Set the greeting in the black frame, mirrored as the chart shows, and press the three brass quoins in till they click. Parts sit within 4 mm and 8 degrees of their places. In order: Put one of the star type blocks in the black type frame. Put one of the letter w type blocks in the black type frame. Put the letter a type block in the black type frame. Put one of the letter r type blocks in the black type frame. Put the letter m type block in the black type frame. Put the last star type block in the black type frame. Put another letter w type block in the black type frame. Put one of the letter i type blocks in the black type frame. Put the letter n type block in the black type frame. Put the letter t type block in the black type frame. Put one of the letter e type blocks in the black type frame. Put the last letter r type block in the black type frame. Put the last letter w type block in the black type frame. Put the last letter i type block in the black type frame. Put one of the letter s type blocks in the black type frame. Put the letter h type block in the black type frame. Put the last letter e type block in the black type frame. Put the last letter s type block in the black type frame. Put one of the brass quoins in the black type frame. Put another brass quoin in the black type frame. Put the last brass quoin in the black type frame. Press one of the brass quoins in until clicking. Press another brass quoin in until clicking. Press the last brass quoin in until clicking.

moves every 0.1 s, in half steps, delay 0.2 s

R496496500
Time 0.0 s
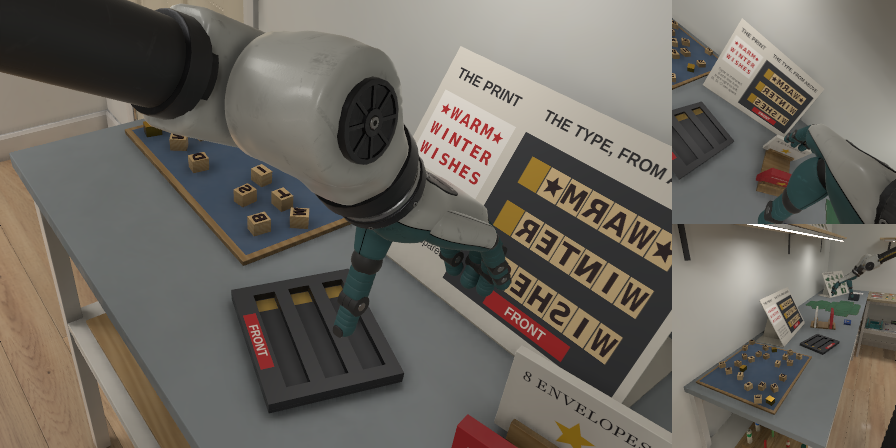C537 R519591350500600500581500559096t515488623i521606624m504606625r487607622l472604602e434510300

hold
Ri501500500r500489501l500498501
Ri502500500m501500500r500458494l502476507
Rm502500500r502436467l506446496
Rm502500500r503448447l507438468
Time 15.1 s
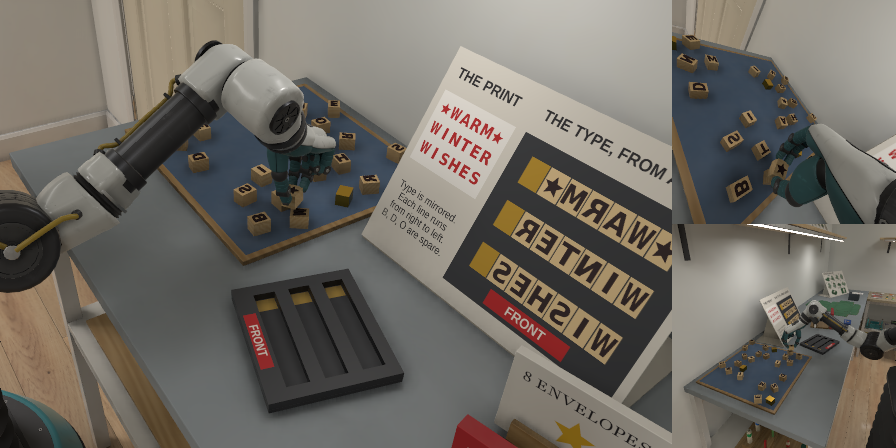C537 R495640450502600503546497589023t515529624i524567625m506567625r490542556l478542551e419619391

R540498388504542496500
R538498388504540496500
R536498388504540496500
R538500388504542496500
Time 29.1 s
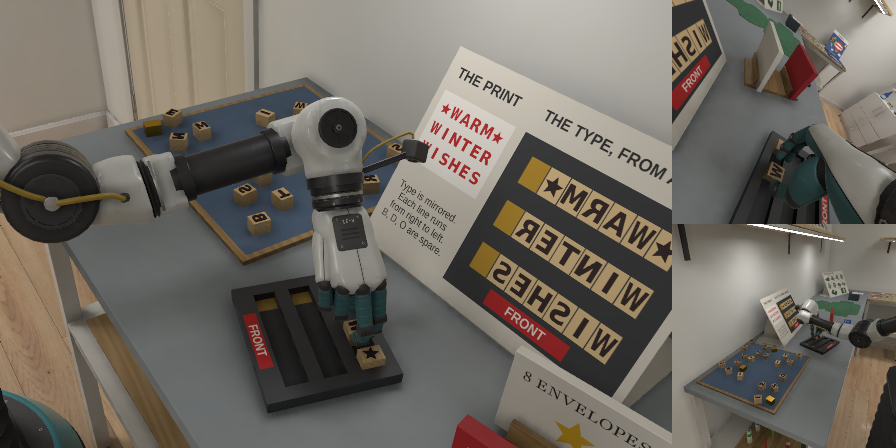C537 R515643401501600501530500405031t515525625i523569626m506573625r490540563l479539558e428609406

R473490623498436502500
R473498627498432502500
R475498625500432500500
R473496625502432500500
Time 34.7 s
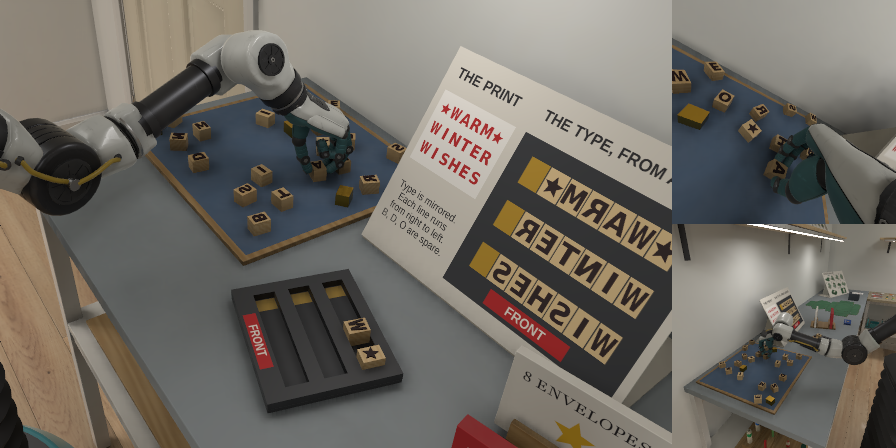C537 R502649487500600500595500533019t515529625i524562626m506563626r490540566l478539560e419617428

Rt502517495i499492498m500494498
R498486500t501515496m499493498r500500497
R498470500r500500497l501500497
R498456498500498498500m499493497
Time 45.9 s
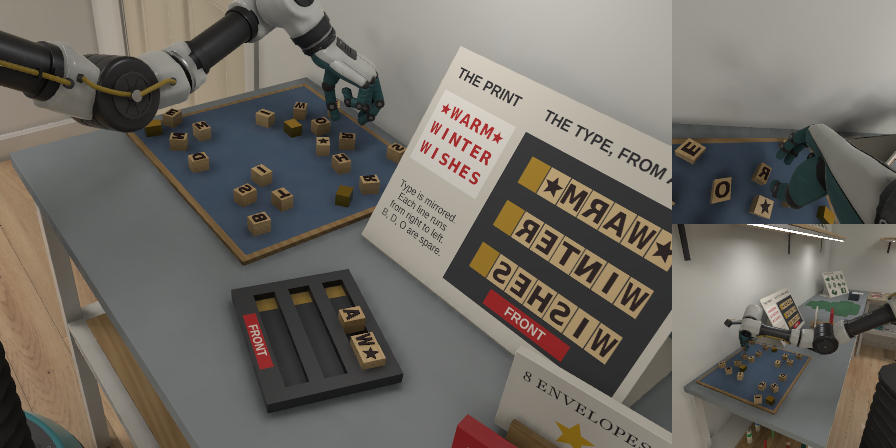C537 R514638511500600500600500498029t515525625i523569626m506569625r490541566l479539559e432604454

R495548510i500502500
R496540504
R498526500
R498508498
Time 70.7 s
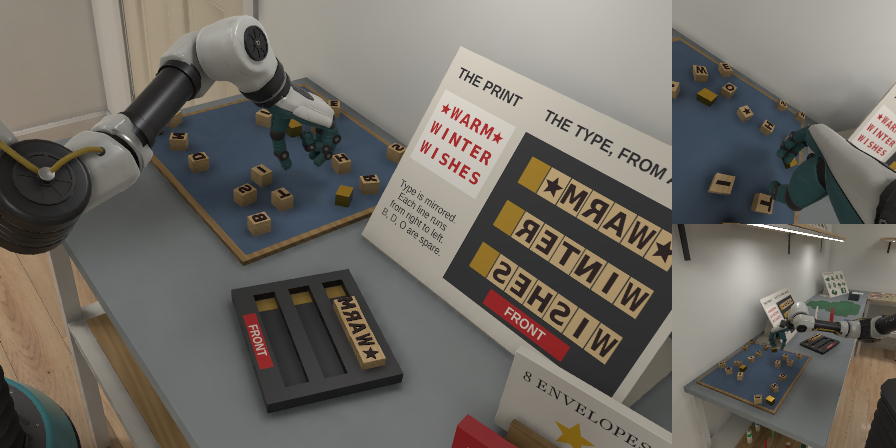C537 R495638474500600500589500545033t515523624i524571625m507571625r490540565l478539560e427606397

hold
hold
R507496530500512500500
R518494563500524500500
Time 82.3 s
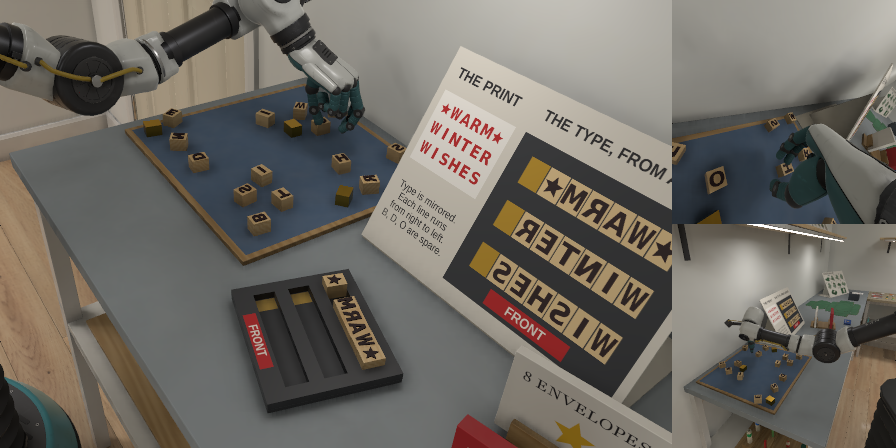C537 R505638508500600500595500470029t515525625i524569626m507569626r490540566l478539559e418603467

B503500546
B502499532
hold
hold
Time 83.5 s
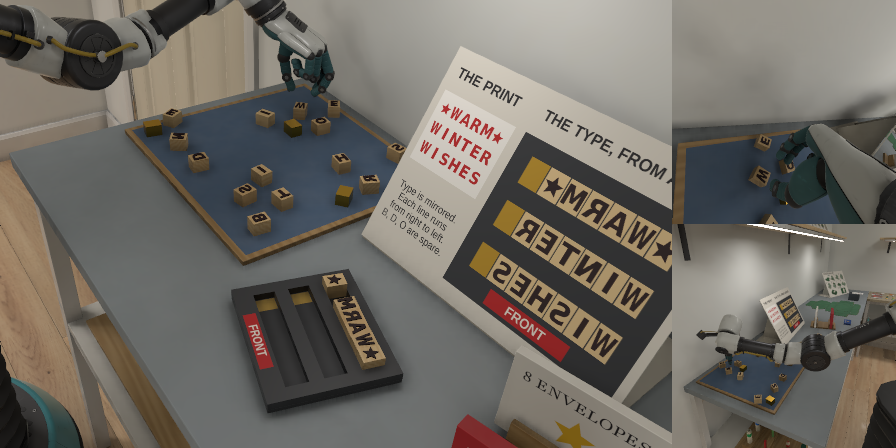C537 R494638535500600500599500484029t515525625i524569626m507569626r490540566l478539559e414603480

R489548517
R495540507
R496524500
R498508498
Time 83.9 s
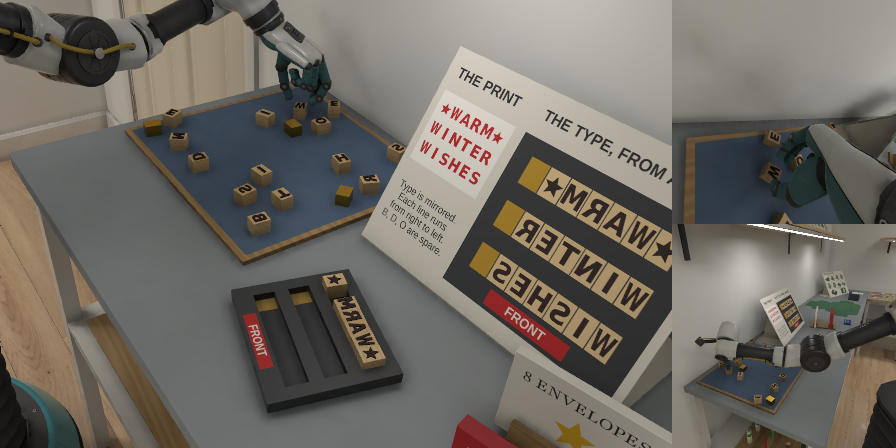C537 R492646538500600500599500484029t515525625i524569626m507569626r490540566l478539559e412603482

R498498498
hold
hold
hold
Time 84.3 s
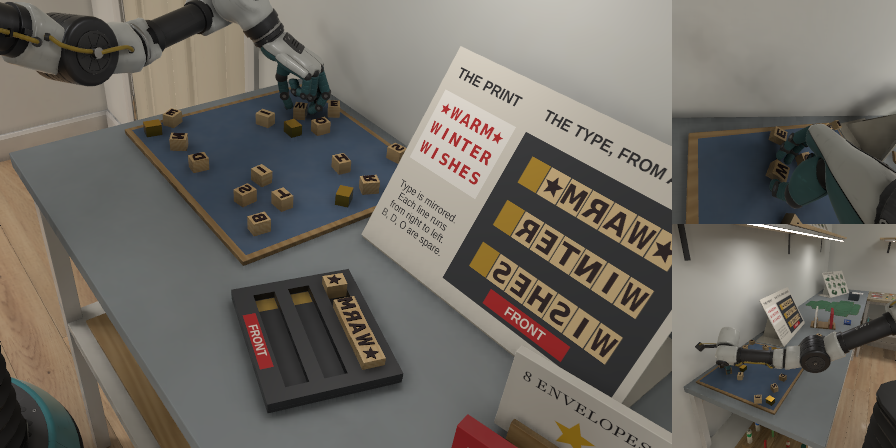C537 R492649538500600500599500484029t515525625i524569626m507569626r490540566l478539559e412603482

Rt500506500i500494500m500494500
hold
Rt500506500i500493500m500494500
Ri500493500m500494500
Rt500505499i500497499m500498499
Rt501511497i499496498m499496498r500500498l501501499
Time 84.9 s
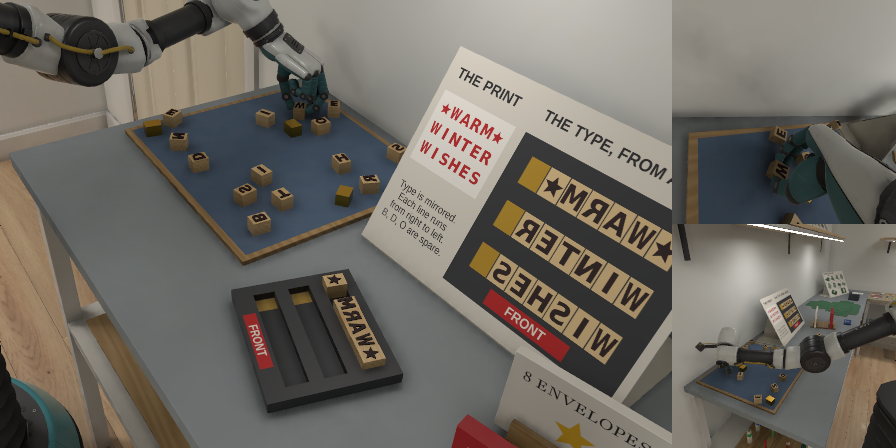C537 R492649538500600500599500484019t515529625i524563626m507564626r490540566l478539559e412603482

Rt502517494i499494497m499495497r500500497l501501497
Rm499494497
R498492498t501516495i499491497m500492497r500500497
R498478498r500500497l501500498
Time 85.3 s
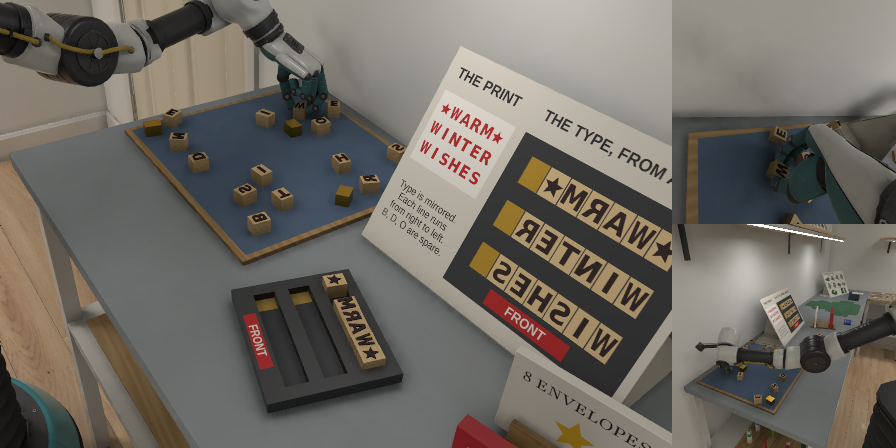C537 R492649538500600500599500484017t515531624i524563626m506563625r490540564l479540557e412603482

R498462498500498500500l501500498
R496452496500496500500r500500497l500500498
R493454493500490500500
R493462485500474500500r500501497l500500498
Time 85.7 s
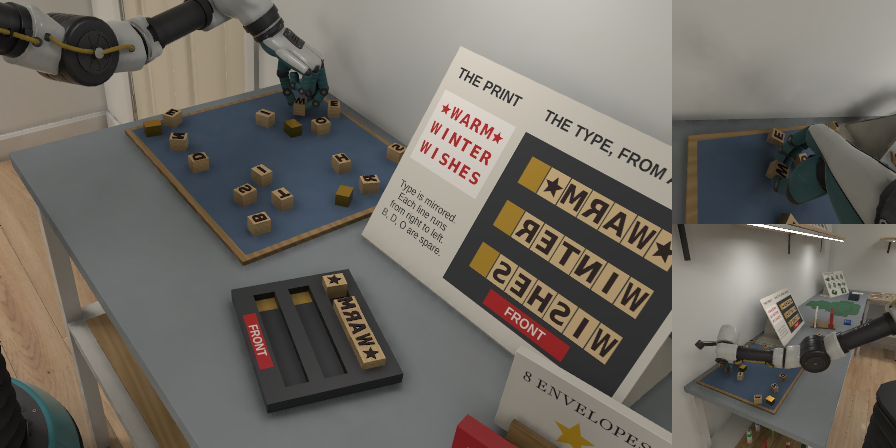C537 R492644538500600500599500485017t515531624i524562625m507563625r490540561l479540555e413603482

R490474475500456500500
R485484463500436500500
R480492456500420500500r499501498l500501499
R478494454500412500500
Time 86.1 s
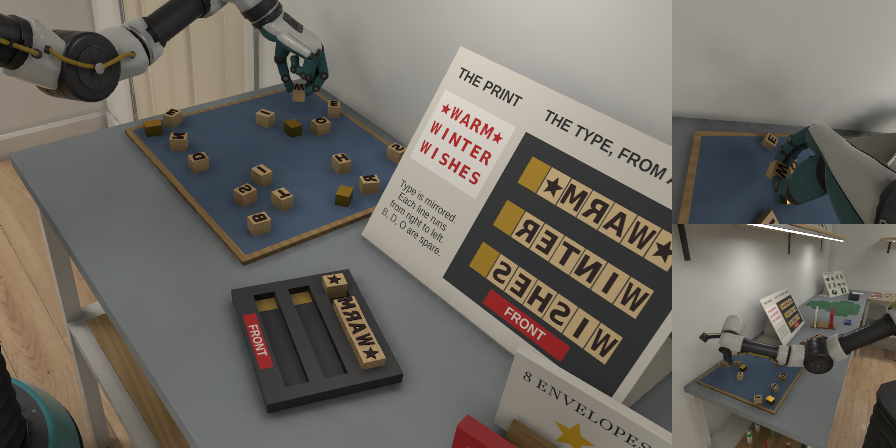C537 R491638535500600500600500508017t515531624i524562625m507563625r490541558l479540553e415611470

R478496454500410500500
R478496456500412500500t502516496r500502499l500501499
R476496454500412502500
R478496454500412502500
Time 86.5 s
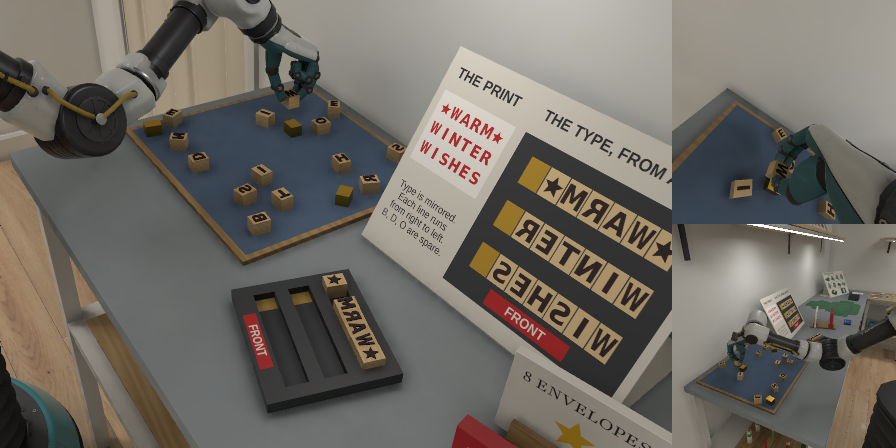C537 R487638525501600499576500565017t515531624i524562625m507563625r490542556l478541552e425615445

R478496454500412502500
R480494456502412502500
R480494454502412502500
R480494454500412502500
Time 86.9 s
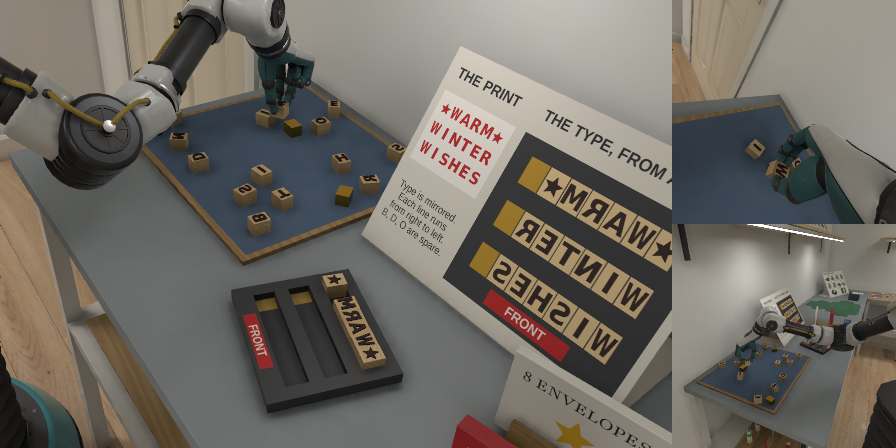C537 R482638516501600499523501597017t515531625i524562625m507563625r490543556l478542551e436604426

R480496454500412504500
R482496453500412504500
R482496455500416502500
R483496465500434502500
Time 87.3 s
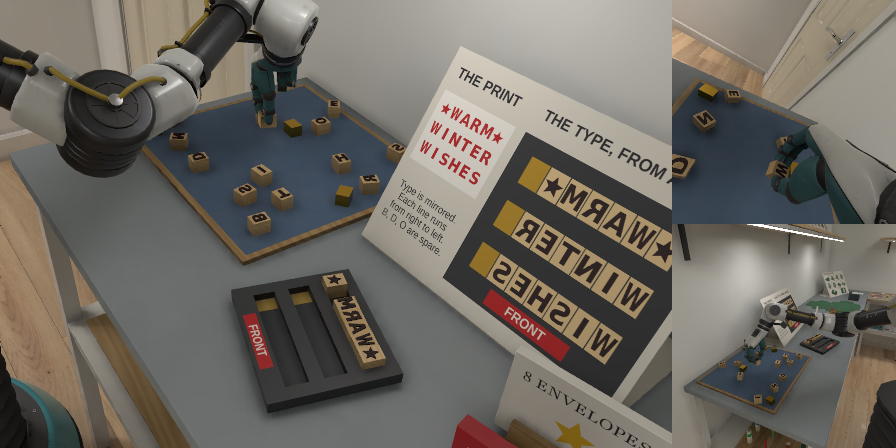C537 R478638507501600499461501592017t515531625i524562625m507563625r490543556l478542551e440597425

R488494477500456502500
R493496487500476502500
hold
hold
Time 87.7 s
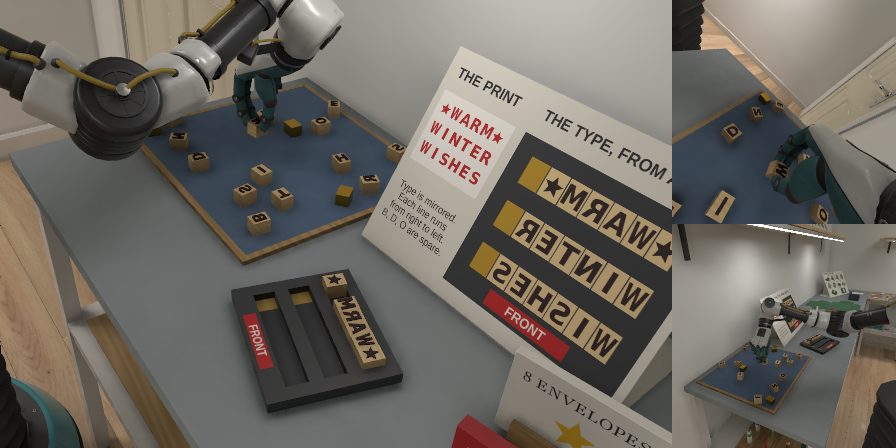C537 R476638501500600500426500567017t515531625i524562625m507563625r490543556l478542551e440597431

hold
hold
B500500499
B498496492
B496490479
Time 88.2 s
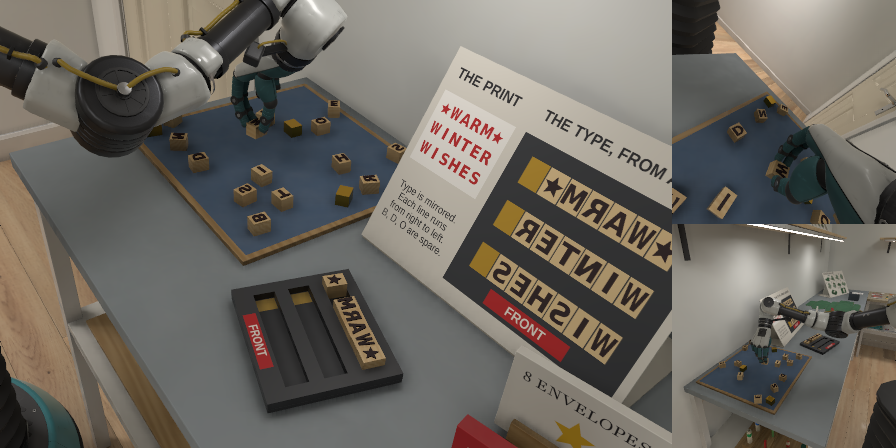C537 R476638500499600500425500566017t515531625i524562625m507563625r490543556l478542551e440597431

B493482464
B490476452
B487471441
Rt503516495 B485467433
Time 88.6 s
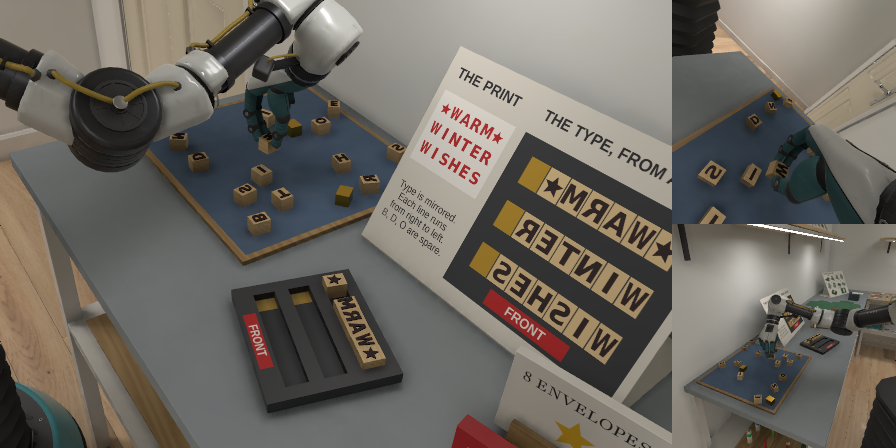C537 R486638480500600500432500573017t515531625i524562625m507563625r490543556l478542551e444597415

B484465428
B484465428
B484466429
R494494503 B485469435
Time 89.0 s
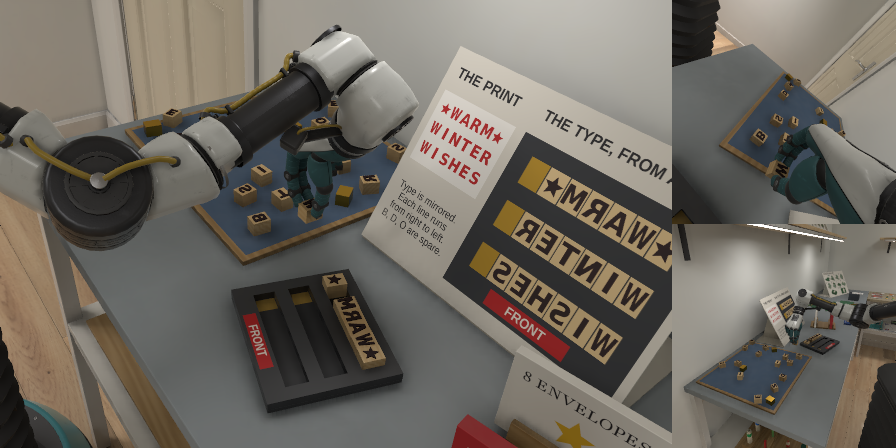C537 R502638433499600500449499586017t516531625i524562625m507563625r490543556l478542551e447597378

B488473444
B491479456
B494485468
B497492483
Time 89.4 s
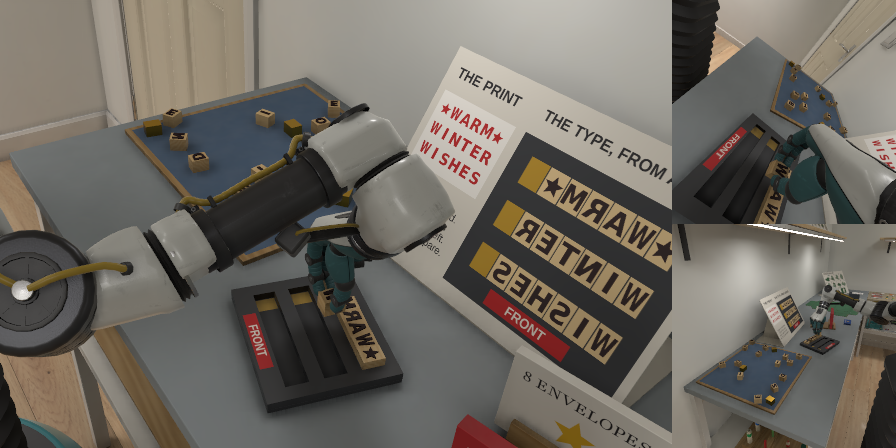C537 R507638393500600501464499593017t516531625i524562625m507563625r490543556l478542551e444597348

hold
hold
hold
hold
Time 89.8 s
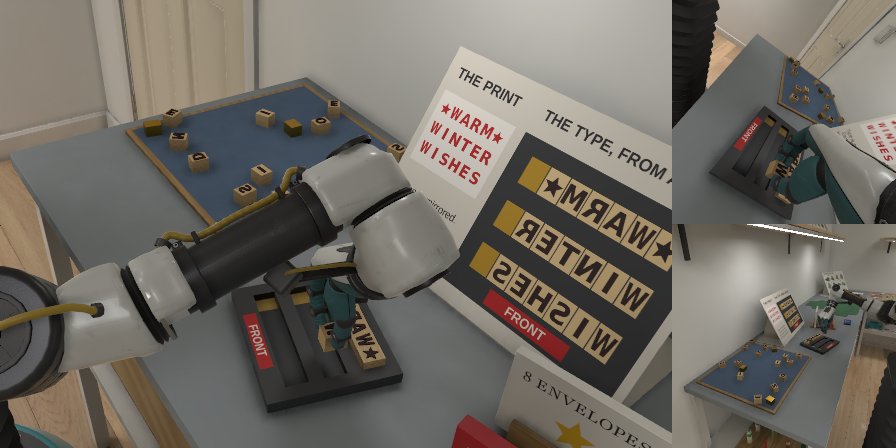C537 R507638387500600500467500594017t516531625i524562625m507563625r490543556l478542551e443597343

hold
hold
hold
hold
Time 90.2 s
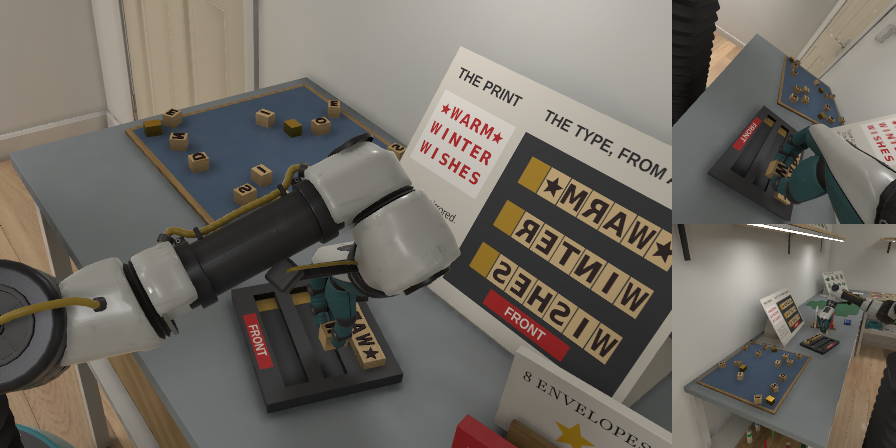C537 R508638386500600500467499594017t516531625i524562625m507563625r490543556l478542551e443597343

R494504497504504482500
R492514495507506469500
R490514495506504475500
R494512499
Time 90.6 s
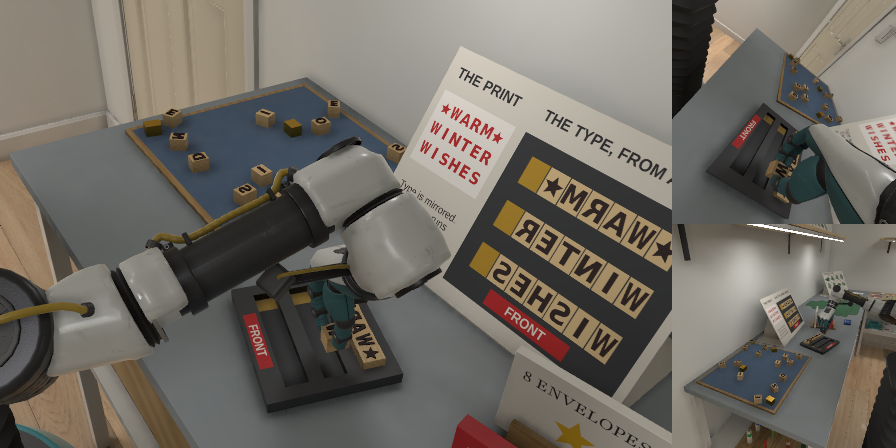C537 R508640386510599502469501595017t516531625i524562625m507563625r490543556l478542551e439594334

R498508500502500498500
hold
R498498500
hold
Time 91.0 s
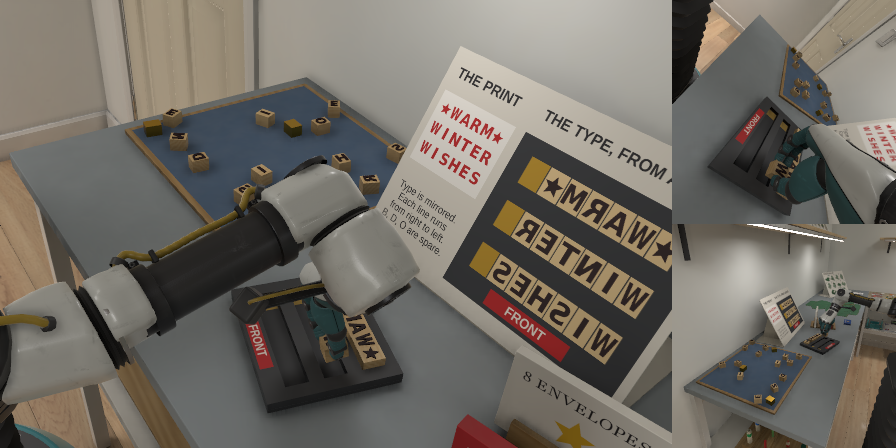C537 R507642386515599504469501595017t516531625i524562625m507563625r490543556l478542551e437593331

hold
R496510500t501516495
R496524500
R496526500
R496516500
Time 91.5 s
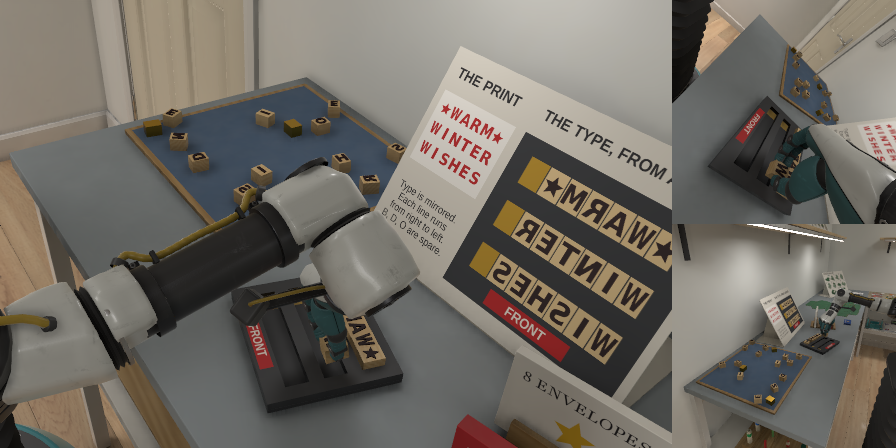C537 R507644386515599504469501595017t516531625i524562625m507563625r490543556l478542551e437595332

R494506499500500498500
R492502499500500500500
R498502498495500512500
R506504501492500527500
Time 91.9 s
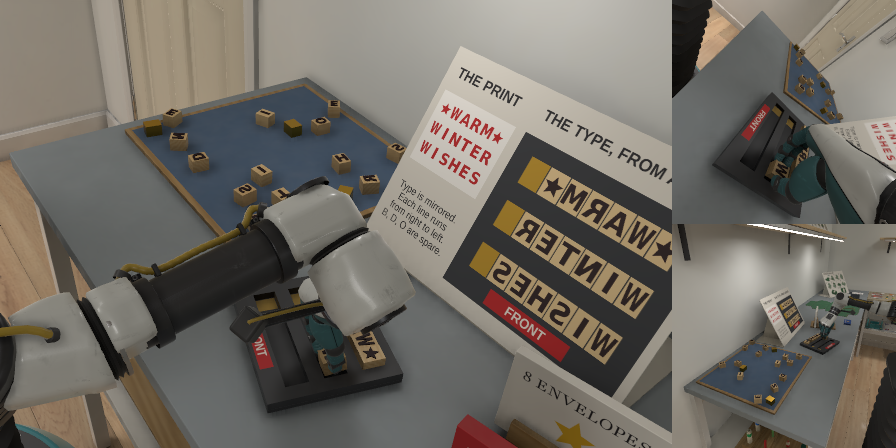C537 R507648385515599504469501595017t516531625i524562625m507563625r490543556l478542551e436596332

R506506499492500523500
R504506496
R499500492
R497498494
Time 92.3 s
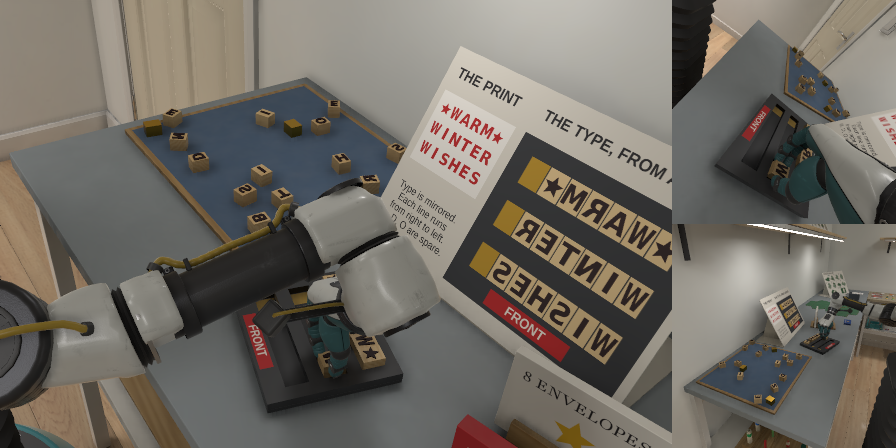C537 R508649385502600500469501595017t515531625i524562625m507563625r490543556l478542551e441600343

hold
hold
Rt501512497i498493499m500494498
Rt500504499i499498499m500498499
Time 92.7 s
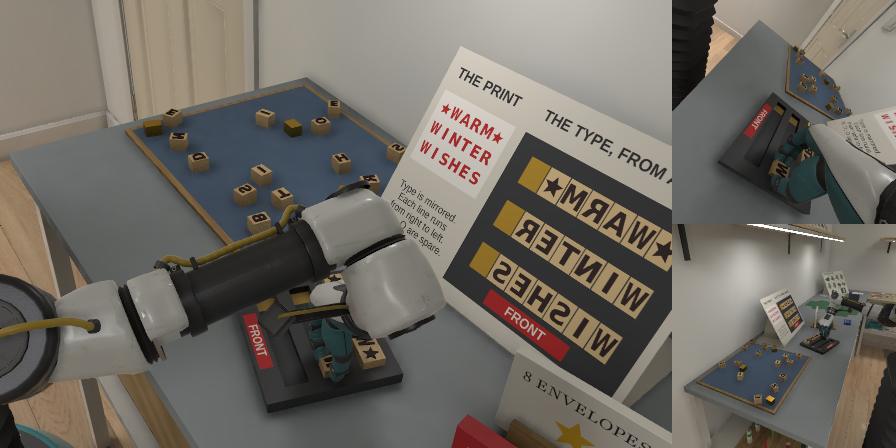C537 R508649384502600500469501595017t515531625i524562626m507563626r490543556l478542551e441600343

Rt500499500i500501500m500501500
Rt500497500i501503500m500503500
Rt500495500i501505500m500505500
Rt500494500i500506500m500506500r500498504l501498502
Rt500494500i499506500m499503500r500499503l501498505
Ri499505500r500498507l500499504
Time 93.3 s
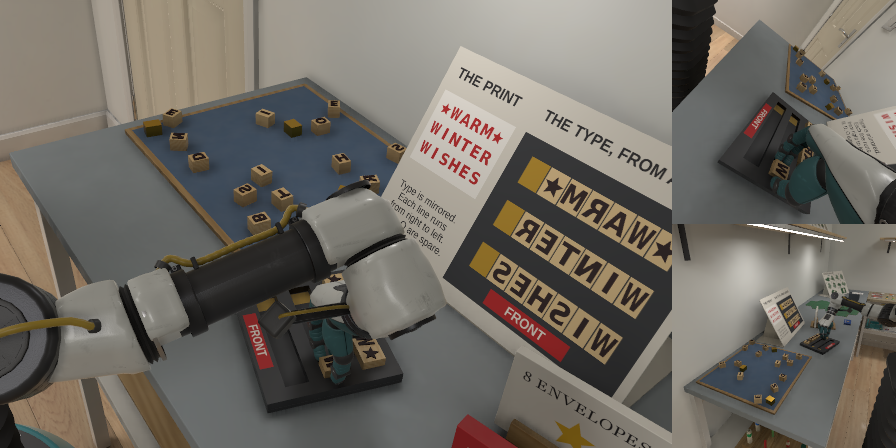C537 R508649384502600499469501595025t515527625i525566625m507568626r490543556l478541551e441600343

R498496500t500497499i499504500r500499504l500499503
R498480500i500499500l500500502
R496462504502498500500r500500502
R490446527502496502500t500502500r500500502l501500502
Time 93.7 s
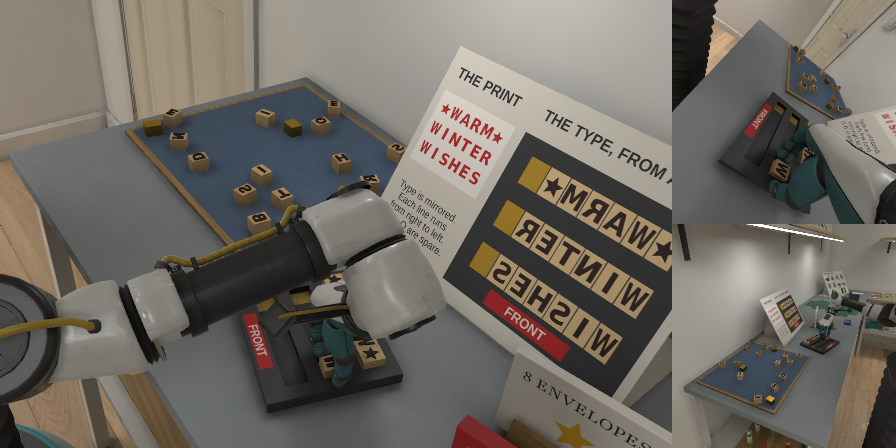C537 R508649384502600499469501595032t515523624i523571625m506569626r490541562l478539556e441600343

R481442558500494502500r500500502
R474456591500490502500r500500502l500500502
R469478609500486502500l500500502
R468492615500486500500r500499501
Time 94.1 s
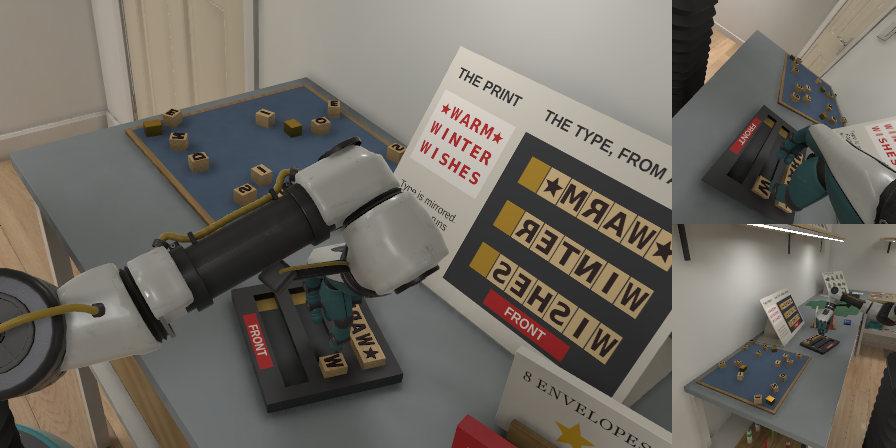C537 R505639395501600500465500594030t515524624i524569625m506569626r490541565l479539558e442601347

R468496615500486500500r500499501
R466496615500486500500
R466496615500486500500
R466496613500486500500
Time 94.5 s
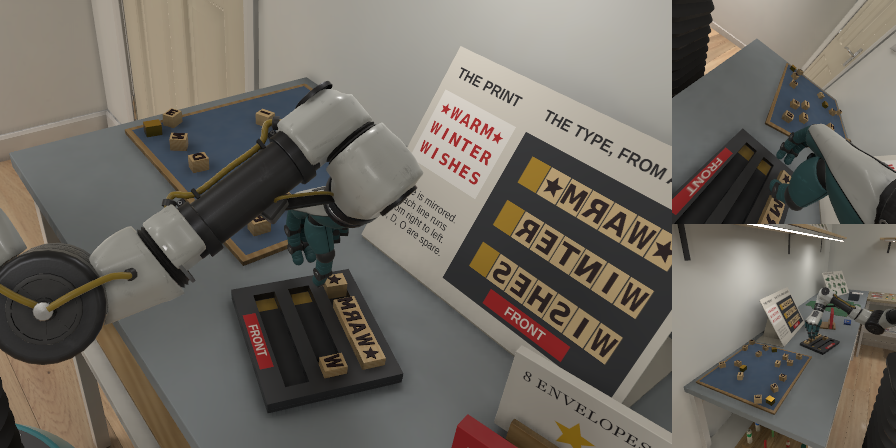C537 R499638419500600500455500589030t515525624i524569625m506569626r490540566l478539560e443609368

R468496613500486500500
R468496615500486500500
R466496617500486498500
R466496613500486498500
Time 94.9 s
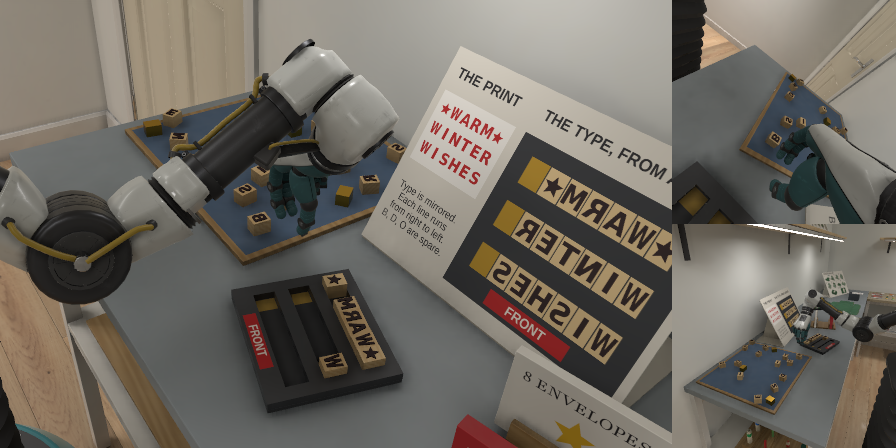C537 R493638443500600500446500584030t515525624i524569625m506569626r490540566l478539560e440611392

R466496615500486500500
R468496615500486500500
R468494613502486498500
R472494597502490498500
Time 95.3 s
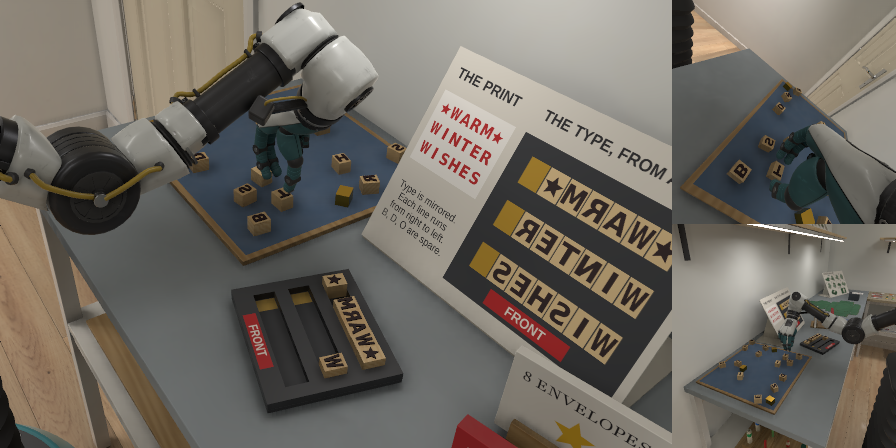C537 R486638467499600500438500579030t515525624i524569625m506569626r490540566l478539560e437604413

R477496576500492498500
R486496545500494500500
R492496521
R497496506
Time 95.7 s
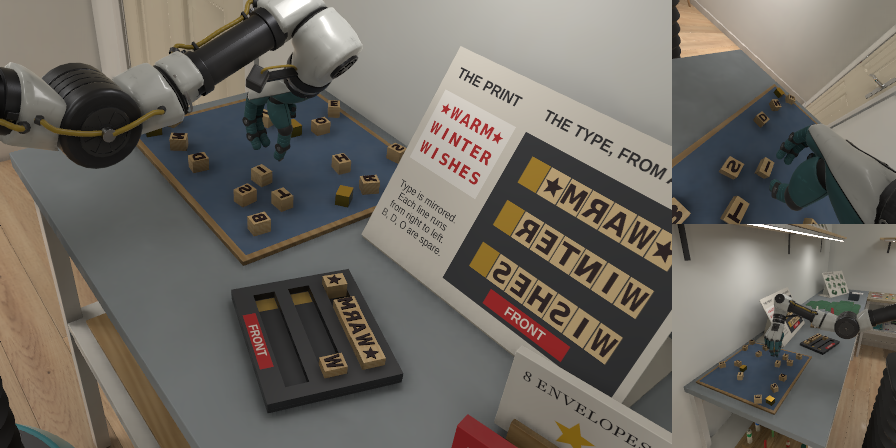C537 R482638484500600499433500574030t515525624i524569625m506569626r490540566l478539560e435594426

hold
hold
hold
hold
R487518493500498498500t500498500i500502500m500502499
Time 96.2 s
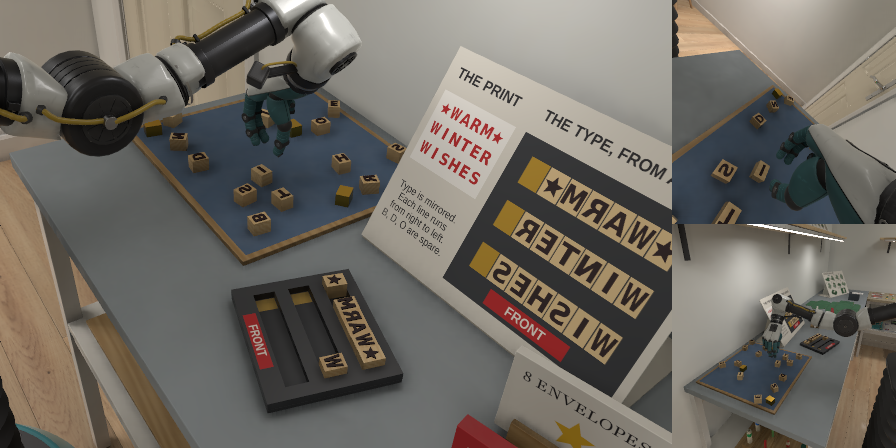C537 R482638484500600500433500574030t515525624i524569625m506569626r490540566l478539560e435594426

R479540488
R481550488m500502500
R490540495
R496524498
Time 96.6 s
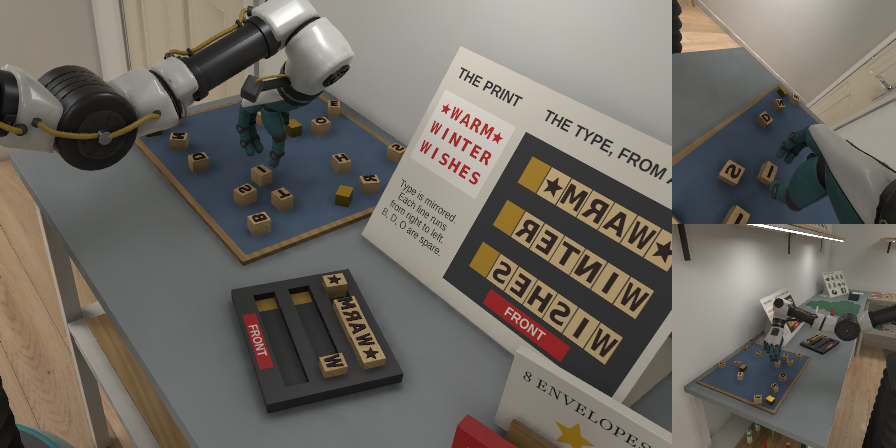C537 R479645483500600500432500573033t515523624i524571625m506571625r490540566l478539560e432599425

R496512500
hold
hold
hold
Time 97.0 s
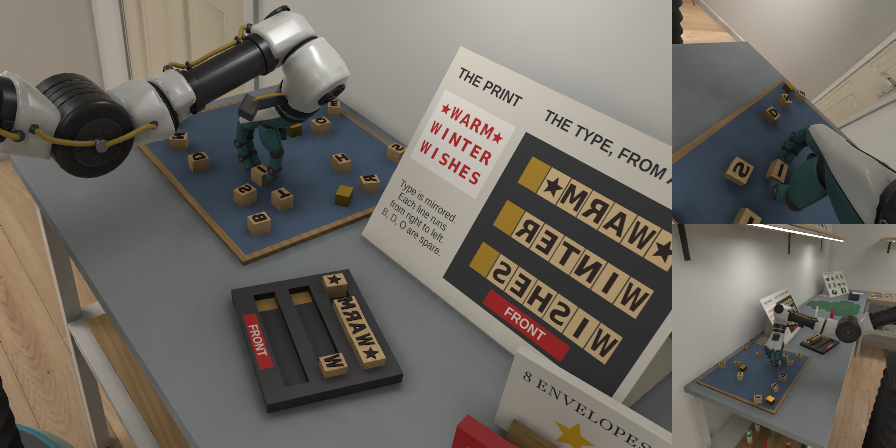C537 R479649483500600500432500573034t515523624i524571625m506571625r490540566l478539560e432600424

Rt500504500i500495500m500495500
hold
Rt500504500i500495500m500495500
Rt500503500i500495500m500495500
Rt500498500i500495500m500495500
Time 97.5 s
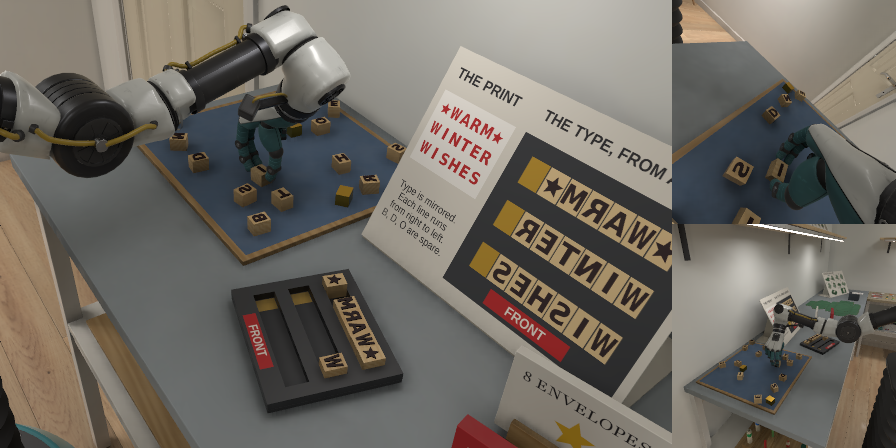C537 R479649483500600500432500573026t515526624i524567625m506567625r490540566l478539560e432600424

Rt500502499i500499499m500499499
Rt500509498i499498499m500498498r500501498l500500498
Rt501516497i499497499m500497498r500500497l501500497
R498488498t501515497i499495499m500495498
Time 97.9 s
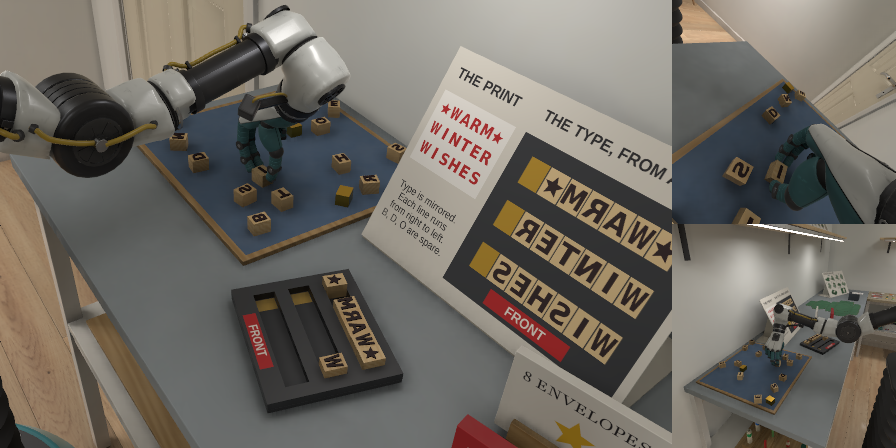C537 R479649483500600500432500573025t515525624i524565625m506565625r490540566l478539559e432600424

R498472498i499493498m500493498r500500497l501501497
R498458496i499491498m500492498r500500497
R497452492500504500500l500500498
R504462476500516502500i499492498r500500497l500500498
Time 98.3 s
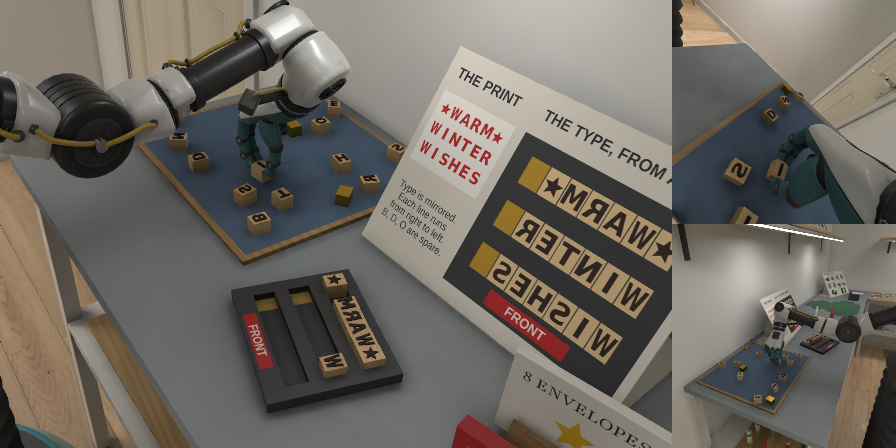C537 R479645482501600500432500574023t515528624i524565625m507565625r490540562l479540556e432600424

R512480453500530502500
R519494424500546502500r500501497l500501498
R525498401502560500500
R530498387502570500500
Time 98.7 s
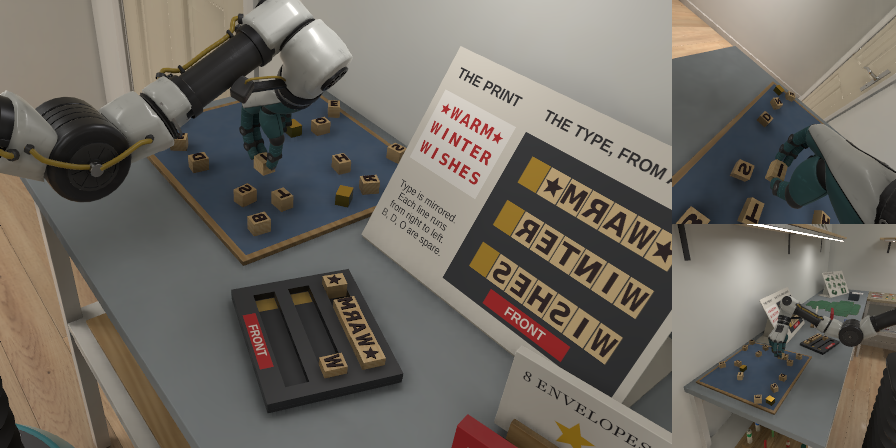C537 R482640473500600500448500586023t515527624i524565626m507565626r490540559l479540553e432609415

R530498385502572502500r499501498l500501498
R532498383502574502500
R532498381504574500500
R532498381504574500500r500502499
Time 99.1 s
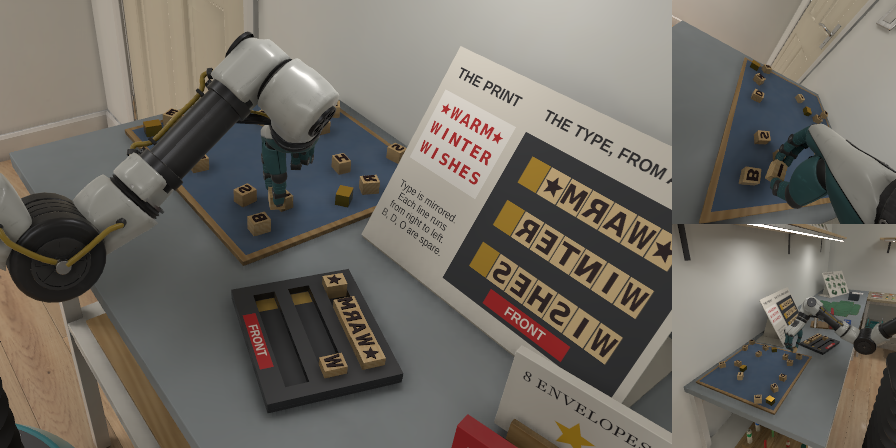C537 R489640449500600502497498600023t515527624i524565626m507565626r490542556l478541551e429622387

R530500383506574499500
R532502381506576497500
R530502381506576497500
R530500383506574495500
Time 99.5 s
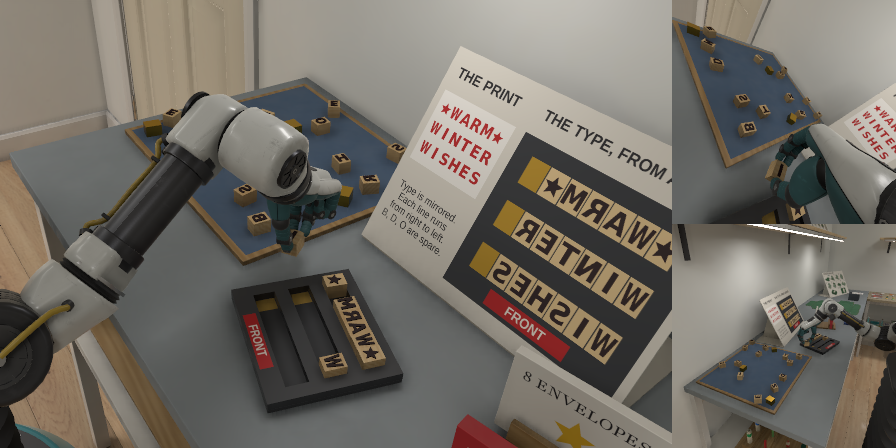C537 R496641424503600505549494587023t515527624i524565625m507565626r490543556l478542551e426621353

R530502385505572493500
R527502395505568493500
R523502414504558496500
R516500436502544496500
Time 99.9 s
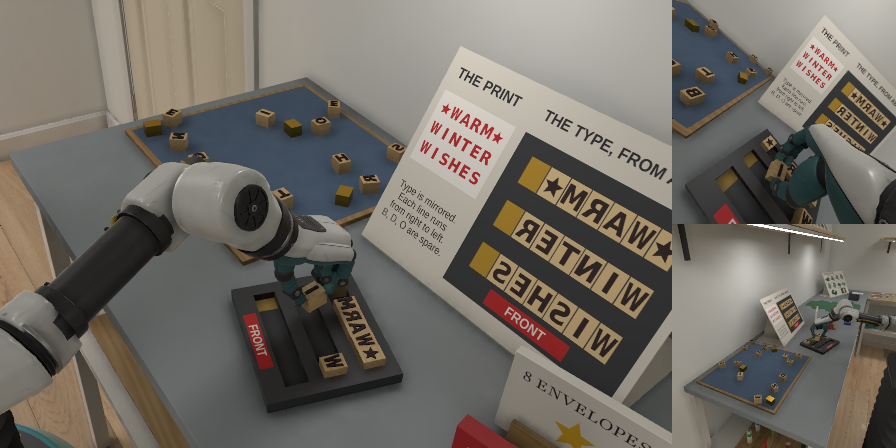C537 R503642400510599506585489552023t515527624i524565625m507565625r490543556l478542551e422605326

R511500461502526496500
R503498484502512498500
R500498496
hold
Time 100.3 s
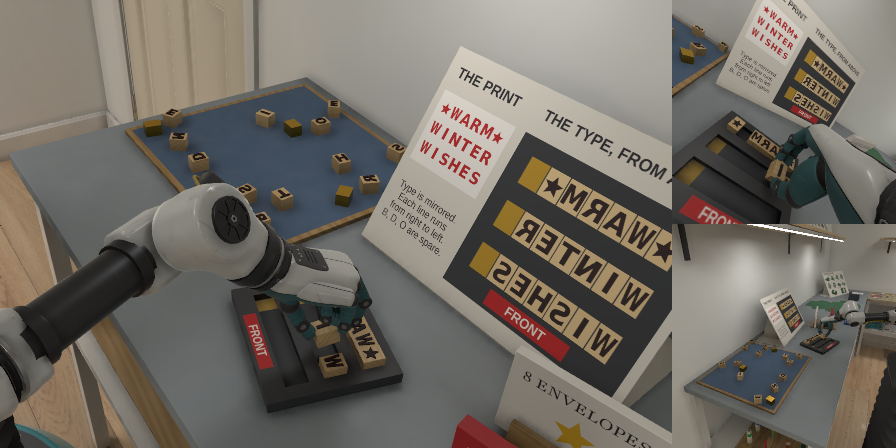C537 R505642391513599505594486532023t515527624i524565625m507565625r490543556l478542551e423596319

hold
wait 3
R500498500
hold
Rt502514496m499493497
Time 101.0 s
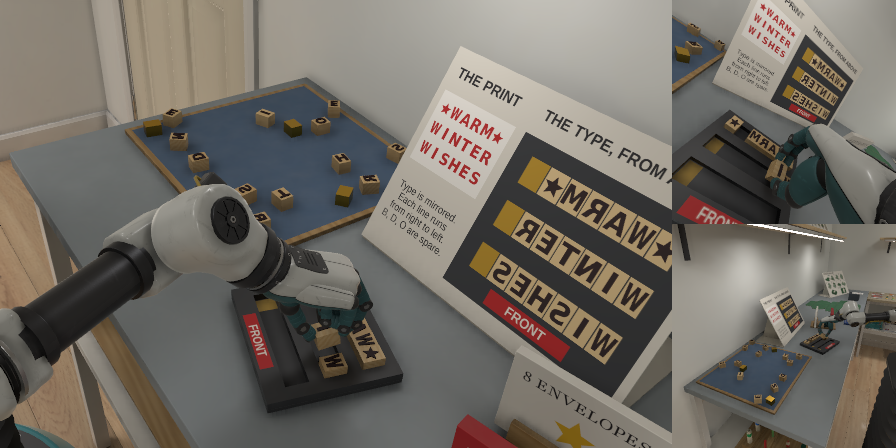C537 R505642391513599505594486532023t515527624i524565625m507565625r490543556l478542551e423596319

R498498502
hold
hold
R502508502498502500500
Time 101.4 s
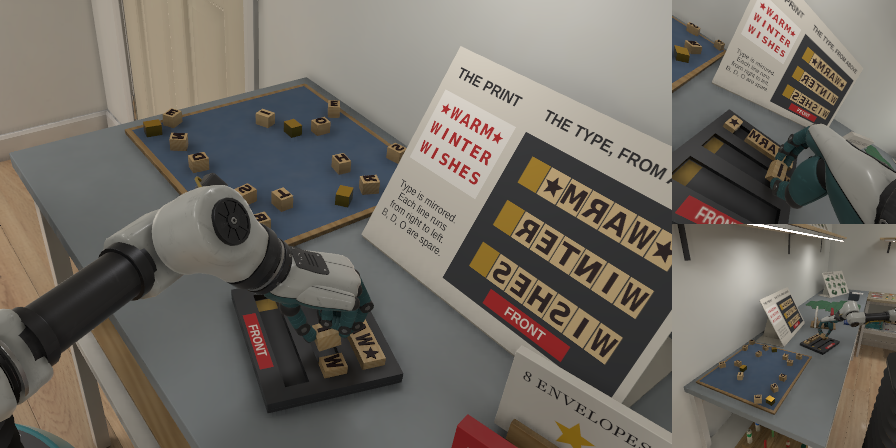C537 R506643391513599505594486532022t516527624i523565626m506565625r490543556l478542551e423596319

R502518502498504500500
R500522504
R498516502
R494508501
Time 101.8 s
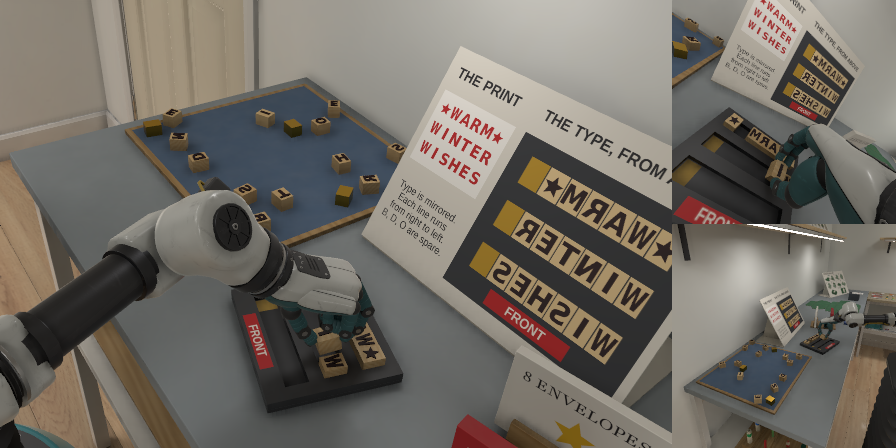C537 R506645391513599504594486531022t516527624i523565626m506565625r490543556l478542551e420604323

R492502499500500502500
R500502498495502514500
R508506501490502525500
R508508499494500521500
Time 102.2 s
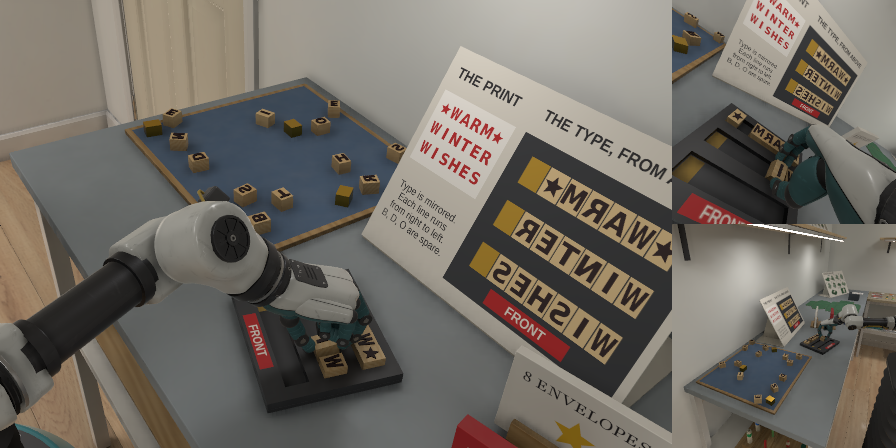C537 R505647390512599504594488530023t516528624i524565626m506565625r490543556l478542551e420606324

R503506494
R501500492
R500500496
hold
